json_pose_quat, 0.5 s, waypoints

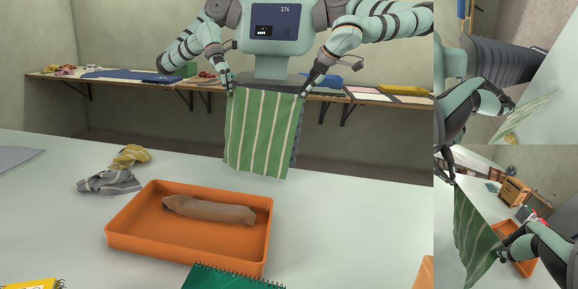R 382 -107 297, -9 24 -97, 94 35 0, 0, tips 15 36 105, 19 42 106, 5 28 99. L 382 127 301, 31 -48 -82, 95 13 28, 0, tips 12 -37 104, 18 -40 105, 4 -39 105. Base. Camera 1283 77 470, -90 -22 -37, -25 97 3
{"right": {"position": [0.382, -0.107, 0.297], "rotation": [0.104, -0.566, -0.814, -0.074], "gripper": 0.000, "thumb": [0.015, 0.036, 0.105], "index": [0.019, 0.042, 0.106], "middle": [0.005, 0.028, 0.099]}, "left": {"position": [0.382, 0.127, 0.301], "rotation": [0.289, 0.656, 0.694, -0.070], "gripper": 0.000, "thumb": [0.012, -0.037, 0.104], "index": [0.018, -0.040, 0.105], "middle": [0.004, -0.039, 0.105]}, "base": [0.000, 0.000, 0.000]}

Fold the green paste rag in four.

{"right": {"position": [0.408, -0.107, 0.256], "rotation": [0.088, -0.565, -0.815, -0.095], "thumb": [0.019, 0.074, 0.079], "index": [0.013, 0.014, 0.088], "middle": [0.005, 0.026, 0.097]}, "left": {"position": [0.408, 0.128, 0.260], "rotation": [0.308, 0.648, 0.695, -0.045], "thumb": [0.018, -0.070, 0.085], "index": [0.014, -0.017, 0.091], "middle": [0.004, -0.028, 0.099]}, "base": [0.000, 0.000, 0.001]}
